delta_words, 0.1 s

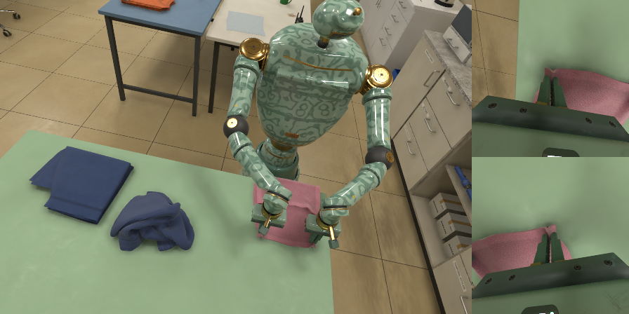R 229 931 501, -2 100 -2, -99 -1 15, 5. L 416 932 477, 1 100 -3, -99 2 16, 4. Base. Camera 1756, 10 74 67, 99 -14 0

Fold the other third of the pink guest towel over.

R left 2 up 1 near 9 tipnear 4 tipleft 1 open 2 L left 2 up 1 near 10 tipnear 4 tipleft 1 close 4
